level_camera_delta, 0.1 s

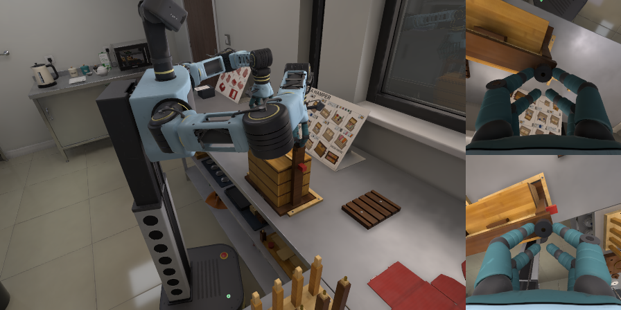R 166 451 753, 1 100 0, 16 0 -99, 24, tips 18 -20 132, 19 20 131, -19 12 129, -19 -12 129. L 84 452 990, 1 100 0, -72 0 69, 23, tips 19 19 131, 19 -20 131, -19 -11 128, -19 11 128. Base. Camera 753, -5 54 84, 100 9 0

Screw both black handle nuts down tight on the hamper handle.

R506501489499423500508t500495500i500505500m500504500r500495500 L489500505499423500508t500505500i500495500m500495500r500505500 B500500500
